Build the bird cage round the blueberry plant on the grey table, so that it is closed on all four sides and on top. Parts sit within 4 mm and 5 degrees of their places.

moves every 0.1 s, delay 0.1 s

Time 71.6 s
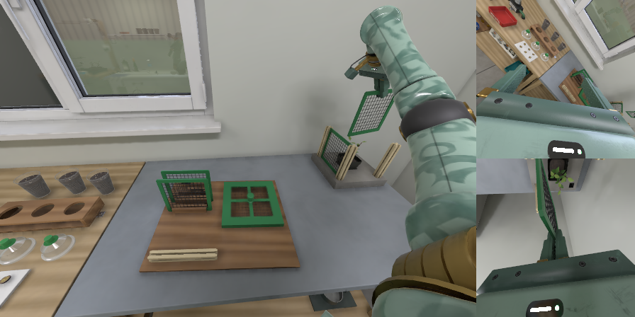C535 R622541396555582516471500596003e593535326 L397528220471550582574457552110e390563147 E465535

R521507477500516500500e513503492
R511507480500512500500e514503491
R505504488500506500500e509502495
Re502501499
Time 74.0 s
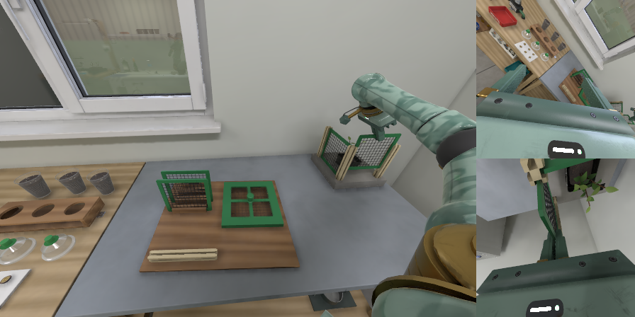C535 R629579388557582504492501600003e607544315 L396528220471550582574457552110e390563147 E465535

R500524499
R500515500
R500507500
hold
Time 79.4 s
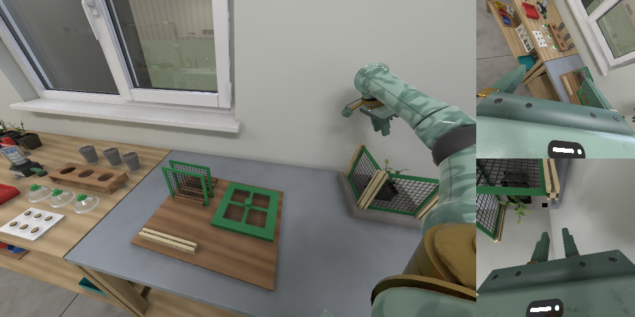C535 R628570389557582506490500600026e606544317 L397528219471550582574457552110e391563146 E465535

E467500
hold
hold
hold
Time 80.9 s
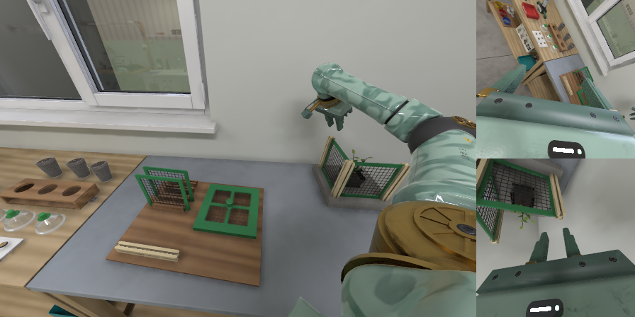C535 R590570398551581528452500588029e600543324 L399528206460550577566457561110e402563133 E458535

R460506483499482501504
R460508483500481501500
R460508482500481500500
R460508482499481500500
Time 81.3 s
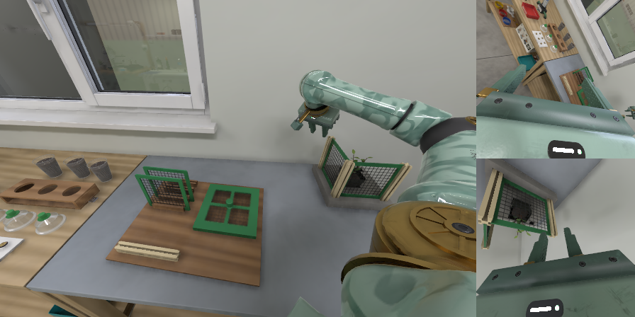C535 R572573391540582542429499570033e604542321 L399528206460550577566457561110e403563133 E458535

R460508482499481501503
R460509482500481501500
R461509482500481501500
R461509481500481500500
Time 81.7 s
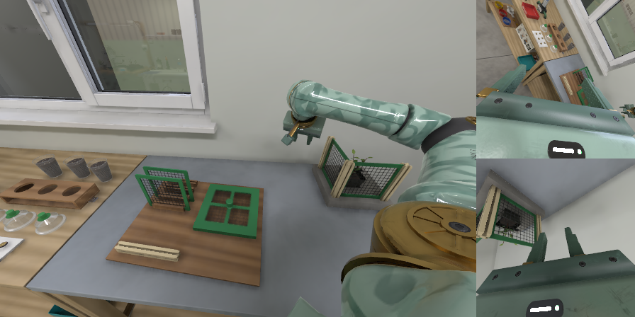C535 R555576383527581551412500547036e603542321 L399528206460550577566457561110e402563133 E458535

R460509481500482500503
R460509481500482501500
R461509480500481501500
R462510479499481500500
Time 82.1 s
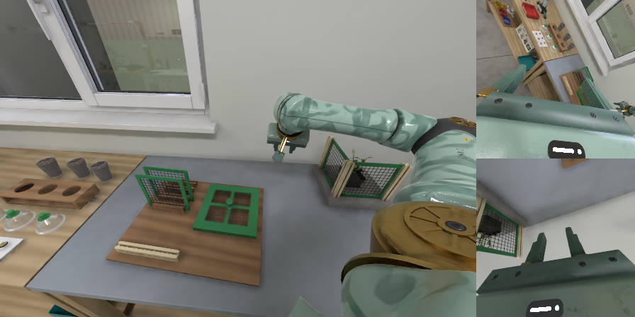C535 R539580376514581557403500524039e600543324 L399528206460550577566457561110e403563133 E458535

R462510480499481500504
R461510480500481500500
R461510478500482501500e486506512
R462510478500482501500e483505512
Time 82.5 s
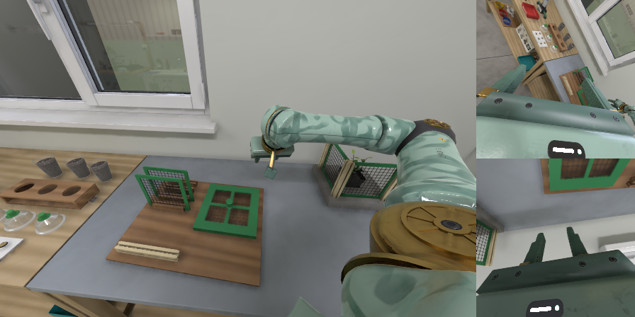C535 R522584367497582558400500495043e594547329 L399528206460550577566457561110e403563133 E458535

R463509478500481500503
R463510477500481500500
R463511477500481501500
R464511476500481501500
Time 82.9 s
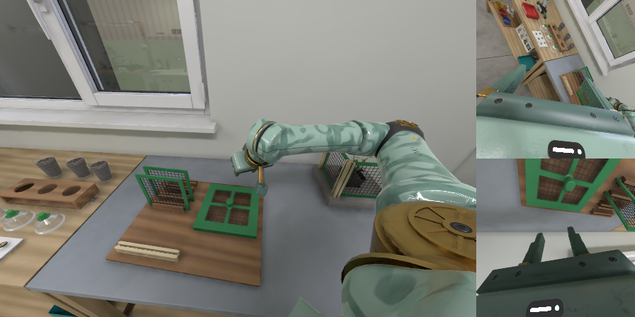C535 R503589356479581554407500463046e586549334 L399528206460550577566457561110e402562133 E458535

R464511475500482500500
R465511475500481500500
R465512475500481501500
R466512474500482501500
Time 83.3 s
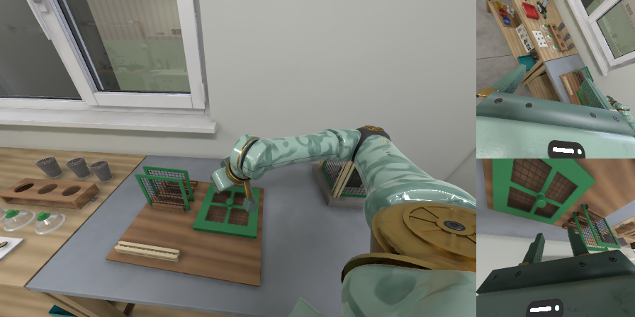C535 R488594346466581547419500441046e576555339 L399528206460550577566457561110e402562133 E458535

R467512473500481500500
R468513471500481500500
R469513471500482501500
R471514469500481501500
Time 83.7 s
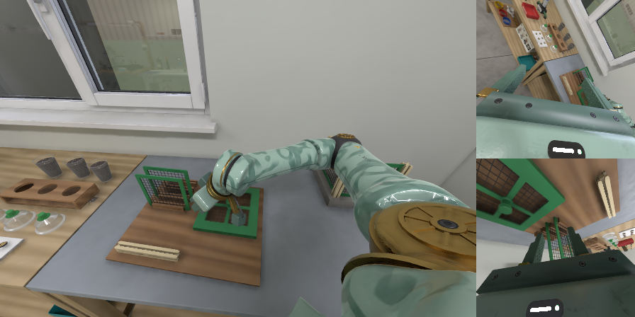C535 R471600333453581534442500419046e564562342 L399528206460550577566457561110e403562133 E458535

R473515468500481501500e477512499
R477516466500482500500
R481515465500482500500
R488514469500484501500
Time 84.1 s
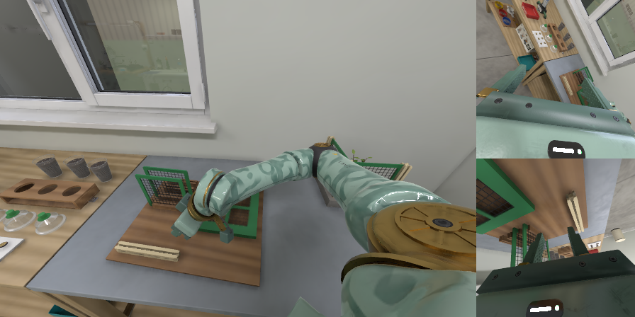C535 R460607321445581521464500407046e554568341 L399528206460550577566457561110e403563133 E458535

R496511475500488501500
R500506486500494500500
hold
hold
